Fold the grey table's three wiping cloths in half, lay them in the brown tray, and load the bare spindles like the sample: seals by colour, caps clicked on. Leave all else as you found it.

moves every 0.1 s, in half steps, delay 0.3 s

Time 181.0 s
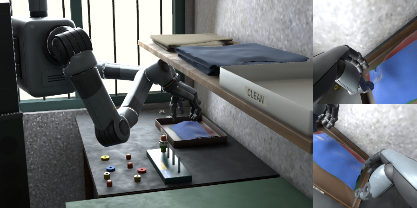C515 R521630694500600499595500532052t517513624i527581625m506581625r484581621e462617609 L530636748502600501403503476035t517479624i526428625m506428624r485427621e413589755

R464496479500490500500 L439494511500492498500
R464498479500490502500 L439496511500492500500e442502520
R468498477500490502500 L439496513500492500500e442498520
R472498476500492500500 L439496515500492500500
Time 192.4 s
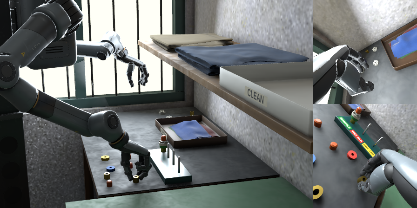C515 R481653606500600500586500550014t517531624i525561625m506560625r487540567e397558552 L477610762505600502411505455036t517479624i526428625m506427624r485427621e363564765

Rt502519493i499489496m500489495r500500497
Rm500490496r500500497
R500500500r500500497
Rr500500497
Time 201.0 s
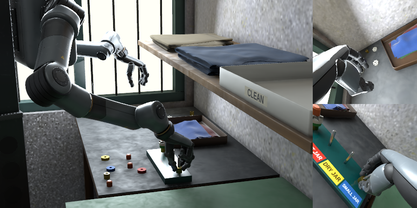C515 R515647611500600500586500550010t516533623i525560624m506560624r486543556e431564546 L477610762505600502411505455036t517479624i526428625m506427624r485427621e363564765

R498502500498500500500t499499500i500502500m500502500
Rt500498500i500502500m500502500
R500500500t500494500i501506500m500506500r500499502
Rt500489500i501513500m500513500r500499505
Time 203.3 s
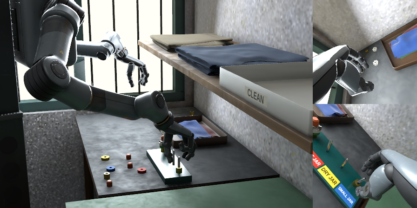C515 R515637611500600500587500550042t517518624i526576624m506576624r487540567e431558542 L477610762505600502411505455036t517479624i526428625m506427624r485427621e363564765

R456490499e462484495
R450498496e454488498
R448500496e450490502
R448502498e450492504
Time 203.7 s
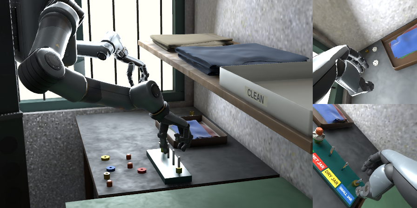C515 R509631611500600500587500550042t517518624i526576624m506576624r487540567e426554540 L477610762505600502411505455036t517479624i526428625m506427624r485427621e363564765

R448504500e449492506
R450508502e451492508
R450510502500500500500e451494512
R450514502e451496514
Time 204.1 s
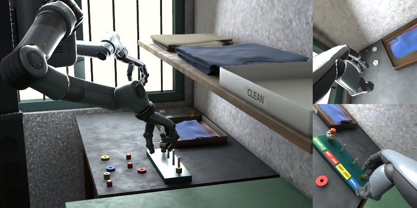C515 R499631611500600501587500550042t517518624i526576624m506576624r487540567e418552541 L477610762505600502411505455036t517479624i526428625m506427624r485427621e363564765

R450516502e451496516
R450514502e452492518
R452514502e452492518
R460512501e463492517
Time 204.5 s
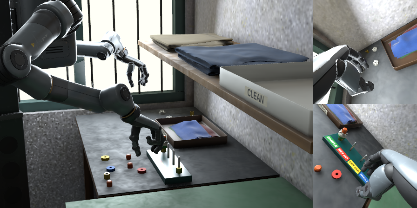C515 R487634611500600501587500550042t517518624i526576624m506576624r487540567e404551544 L477610762505600502411505455036t517479624i526428625m506427624r485427621e363564765

R470510500498502500500e484488503
R478508500e545462463
R476508504500500500500e603436434 L500500498
R463512507502498500500e621434441
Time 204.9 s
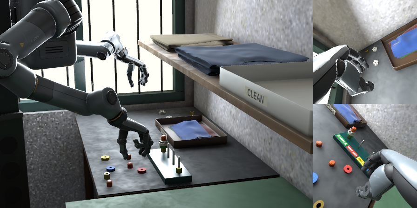C515 R479636612500600500587499550042t517518624i526576624m506576624r487540567e397550547 L477610762505600502411505455036t517479624i526428625m506427624r485427621e363564765

R453516506e581458468
R448514504504500500500e537476489
R448512504e514488497
R450514504e504494498
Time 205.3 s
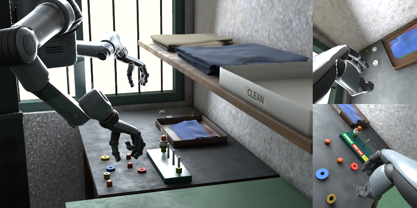C515 R472639612501600499587500550042t517518624i526576624m506576624r487540567e413539538 L477610762505600502411505455036t517479624i526428625m506427624r485427621e363564765

R456518505e504504500 L500500500
R466526501500500502500e506514502
R476536500e514522501
R486538501e522526502
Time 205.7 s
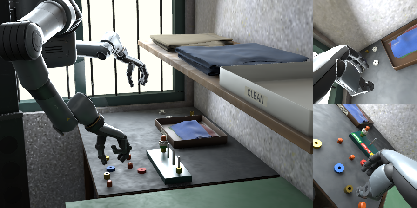C515 R461642613501600500587499550042t517518624i526576624m506576624r487540567e418536536 L477610762505600502411506455036t517479624i526428625m506427624r485427621e363564765

R492536499e524524502
R496530498e522520502
R498520498e518514501
R498508500e510506501
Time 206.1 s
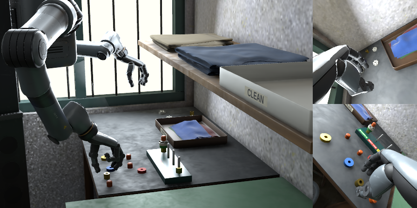C515 R456650613500600500587500550042t517518624i526576624m506576624r487540567e421541537 L477610762505600502411506455036t517479624i526428625m506427624r485427621e363564765

R500502500
hold
hold
Rt500503500i500497500m500497500
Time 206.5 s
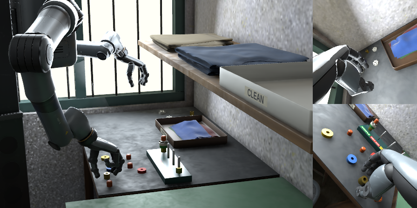C515 R456653613500600500587500550042t517518624i526576624m506576624r487540567e424543537 L477610762505600502411505455036t517479624i526428625m506427624r485427621e363564765

Rt500505500i500496500m500495500
Rt500505500i500496500
Rt500504500i500496500m500495500
Rt500504500i500496500m500495500
Rt500504500i500496500m500495500
Rt500504500i500496500m500495500
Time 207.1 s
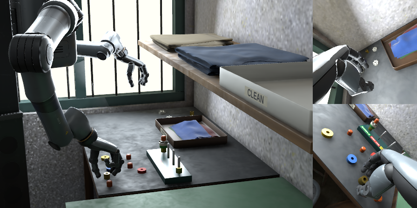C515 R456653613500600500587500550034t517522624i526572624m506572624r487540567e424543537 L477610762505600502411505455036t517479624i526428625m506427624r485427621e363564765

Rt500504500i500496500m500495500
Rt500504500i500496500m500495500
Rt500504500i500496500m500495500
Rt500504500i500496500m500495500
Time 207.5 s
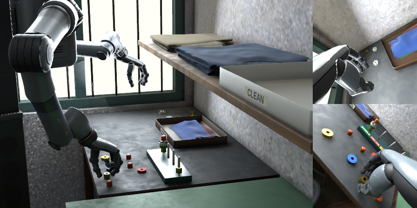C515 R456653613500600500587500550025t517526624i525568624m506566624r487540567e424543537 L477610762505600502411505455036t517479624i526428625m506427624r485427621e363564765

Rt500505500i500496500m500498500
Rt499500500i500495500m500501500
Ri500495500
Rt500502499i500499500m500498499
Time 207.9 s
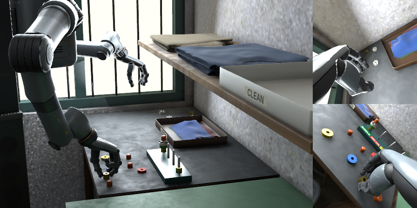C515 R456653613500600500587500550016t517530624i525563625m506561625r487540567e424543537 L477610762505600502411505455036t517479624i526428625m506427624r485427621e363564765

Rt501511497i500498499m500495498r500500499
Rt502516496i500497499m500493498r500500497
Rt501512497m500495498
Rt501512497i500496498m500493497r500500497
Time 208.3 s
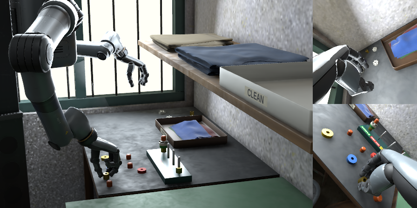C515 R456653613500600500587500550015t516530624i525559625m506562625r487540567e424543537 L477610762505600502411505455036t517479624i526428625m506427624r485427621e363564765

Rt501513496i500495498m500491496r500500497
Rt501514496i500495498r500500497
Rm500491496r500500497
Rr500500497
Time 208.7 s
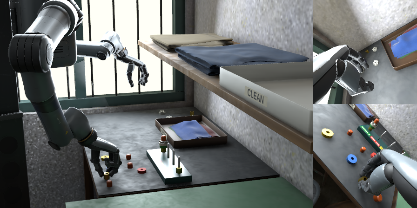C515 R456653613500600500587500550011t517533623i525558624m506562625r487540563e424543537 L477610762505600502411505455036t517479624i526428625m506427624r485427621e363564765

hold
Rr500501497
hold
hold
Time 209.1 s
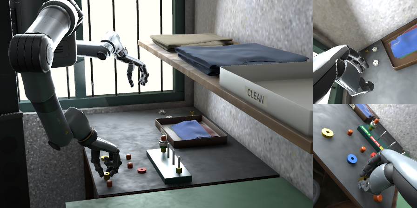C515 R456653613500600500587500550010t517534623i525558624m506562625r487540560e424543537 L477610762505600502411505455036t517479624i526428625m506427624r485427621e363564765

R500492500m500490496r500501499e510492497
R500484500e522486496
R504474502e537478493
R508466505e547474494
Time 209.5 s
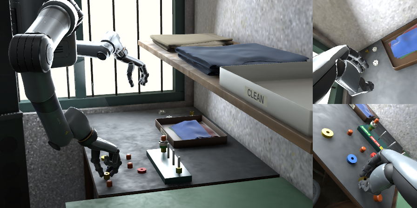C515 R456653613500600500587500550010t517534623i525558624m506562625r487541557e424543537 L477610762505600502411505455036t517479624i526428625m506427624r485427621e363564765

R514464505e556472496
R522464506e562468499
R533470509e562474503
R541476509e548480504
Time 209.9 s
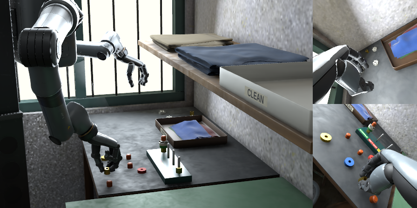C515 R457648613500600500587500550010t517534623i525558624m506561625r487542557e431539536 L477610762505600502411505455036t517479624i526428625m506427624r485427621e363564765

R545480512e538484503
R545478512
R545478512
R545480512
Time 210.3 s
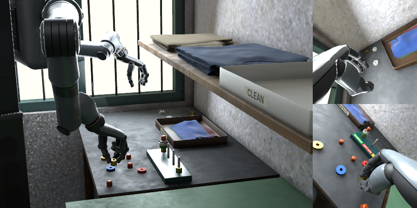C515 R463641614500600500587500550009t517534623i524557624m506562625r487542557e443533536 L477610762505600502411505455036t517479624i526428625m506427624r485427621e363564765

R545480510
R545480510
R545480512
R547480512
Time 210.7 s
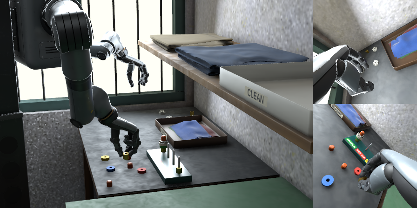C515 R473637617500600500587500550009t517534623i524557624m506562625r487542557e450530537 L477610762505600502411505455036t517479624i526428625m506427624r485427621e363564765

R547480512e533478511
R547482512e533480513
R547488514e523492508
R547492516e512510505
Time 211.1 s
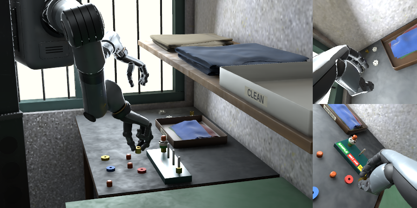C515 R483632619500600500587500550009t517534623i524557624m506562625r487542557e456526539 L477610762505600502411505455036t517479624i526428625m506427624r485427621e363564765

R547494516e508516503
R547496516
R549498518
R549498518
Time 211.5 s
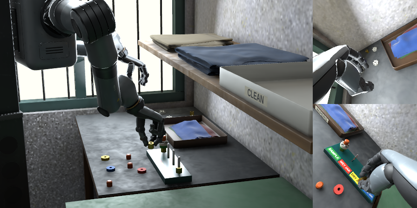C515 R495629622500600500587500550009t517534623i524557624m506562625r487542557e462525541 L477610762505600502411506455036t517479624i526428625m506427624r485427621e363564765

R543498515
R537498513
R527498510
R519498508t500513496i500498499m500489495r500501500
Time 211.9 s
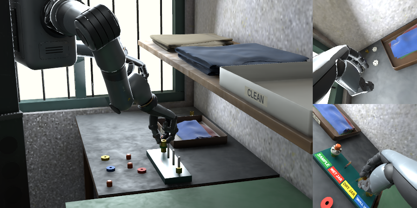C515 R504629626500600500587500550009t517534623i524557624m506562625r487542557e464529542 L477610762505600502411505455036t517479624i526428625m506427624r485427621e363564765

hold
hold
hold
R500500500
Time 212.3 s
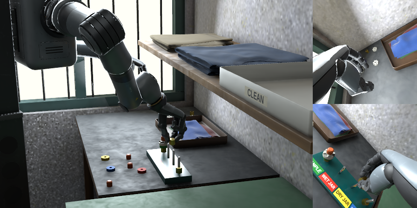C515 R511629628500600500587500550009t517534623i524557624m506562625r486542557e467531544 L477610762505600502411505455036t517479624i526428625m506427624r485427621e363564765

R500504498
R500506498
R500508498502498500500
R500510496
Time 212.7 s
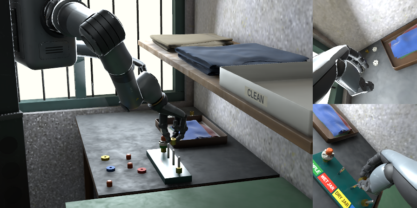C515 R511629628500600500587500550009t517534623i524557623m506561625r486543557e466532544 L477610762505600502411505455036t517479624i526428625m506427624r485427621e363564765

R500512494
R500510496
R498508500
R500506500
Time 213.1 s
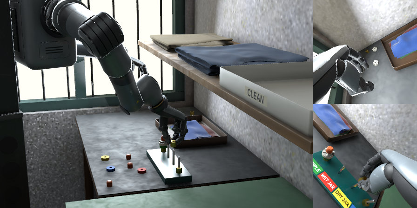C515 R511631627500600501586499550009t517534623i524557623m506561625r486543557e466534543 L477610762505600502411505455036t517479624i526428625m506427624r485427621e363564765

R500506500
hold
hold
hold
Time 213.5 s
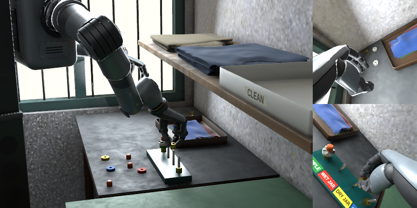C515 R511633627500600501586499550009t517534623i524557623m506561625r486543557e465535543 L477610762505600502411505455036t517479624i526428625m506427624r485427621e363564765

R500500500
R500502500
R500504500
R500506500
R500508500
R500508500
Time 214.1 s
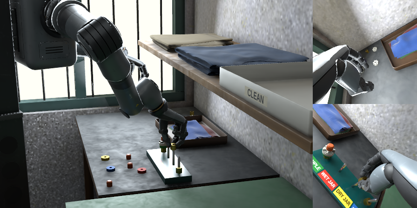C515 R511633627500600501586499550009t517534623i524557623m506561625r486543557e465536543 L477610762505600502411505455036t517479624i526428625m506427624r485427621e363564765

R500510500
R500510500
R500510500
R500510500t499513496i500498500m500488494
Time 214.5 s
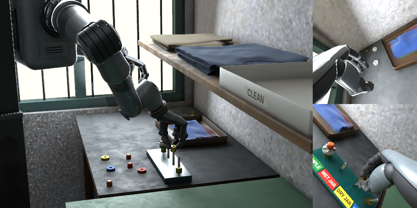C515 R511635627500600501586499550009t517534623i524557623m506561625r486543557e464538543 L477610762505600502411505455036t517479624i526428625m506427624r485427621e363564765

R498510500
R498510500
R500512500
R500512500
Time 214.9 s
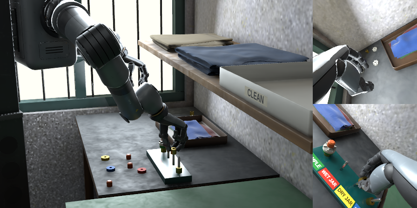C515 R511638627500600501586499550009t517534623i524557624m506561625r486543557e464541543 L477610762505600502411505455036t517479624i526428625m506427624r485427621e363564765

R500510500
R500510500
R500510498
R500510498
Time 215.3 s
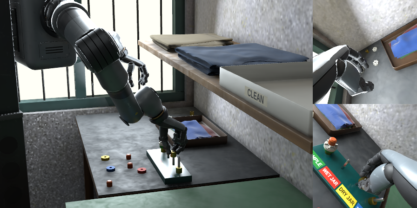C515 R511640627500600501586499551009t517534623i524557624m506561624r486543557e463543544 L477610762505600502411505455036t517479624i526428625m506427624r485427621e363564765

R500510500
R500510500498502500500t500514495
R500510498
R500510498
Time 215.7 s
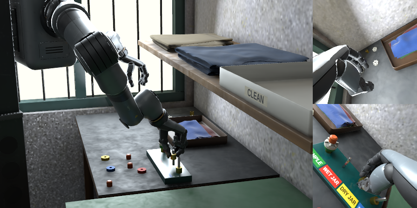C515 R511642627500600501586499551009t517534624i524557624m506561624r486543557e462545544 L477610762505600502411505455036t517479624i526428625m506427624r485427621e363564765

R500512500e504506504
R500512500t500515495i500497499m500486494
R500510498t500512496i500498499m500488494
R500508498
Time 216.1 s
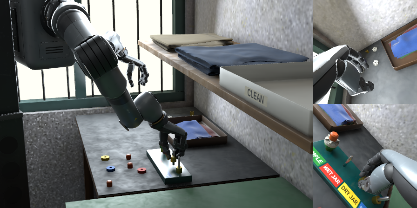C515 R511645627500600500587500550009t517534623i524557624m506562625r486543557e462548545 L477610762505600502411505455036t517479624i526428625m506427624r485427621e363564765

R500506498
R500506500t500515495m500487494
Rt500517494i500497499m500486494
Rt500515495i500498499m500487494
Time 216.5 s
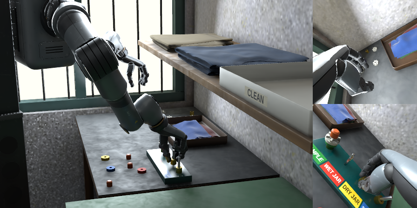C515 R511647627500600500587500550009t517534623i524557624m506561624r486543557e462549545 L477610762505600502411505455036t517479624i526428625m506427624r485427621e363564765

hold
hold
Rt500507498i500499500m500493497
Rt500501500i500500501m500499500
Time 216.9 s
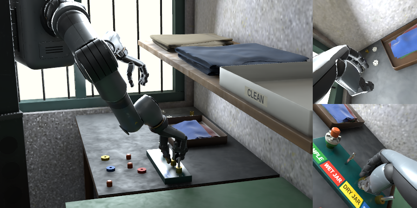C515 R511647627500600500587500550009t517534623i524557624m506561624r486543557e462549545 L477610762505600502411505455036t517479624i526428625m506427624r485427621e363564765

Rt500499500i500501500m500501500
Rt500499500i500502500m500502500
Rt500498500i500503500m500502500
Rt500497500i500503500m500502500
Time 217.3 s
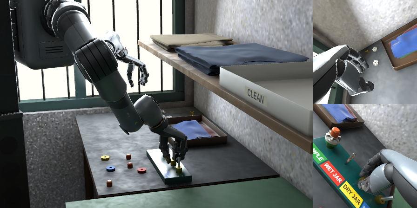C515 R511647627500600500587500550011t517533624i524558624m506562625r486543557e462549545 L477610762505600502411505455036t517479624i526428625m506427624r485427621e363564765

Rt500491499i501511500m500508499r500499504
Rt500486500i501515501m500513500r500499505
R500500500t499486500i501515501m500512500r500499505
Rr500499505
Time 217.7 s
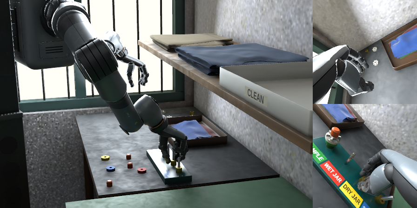C515 R511647627500600500587500550016t517530624i525561624m506565625r486543557e462549545 L477610762505600502411505455036t517479624i526428625m506427624r485427621e363564765

Rr500499504
Rt500499500r500499504
hold
hold
